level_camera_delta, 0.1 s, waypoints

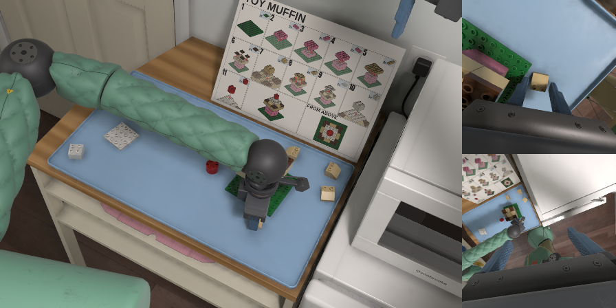R 315 499 579, 0 100 0, 79 0 -62, 110. L 108 1048 625, 0 100 1, -22 1 -98, 42. Camera 1079, 4 79 61, 100 -5 0

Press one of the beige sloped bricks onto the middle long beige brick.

R500500500500499500500 L500500500499499500500
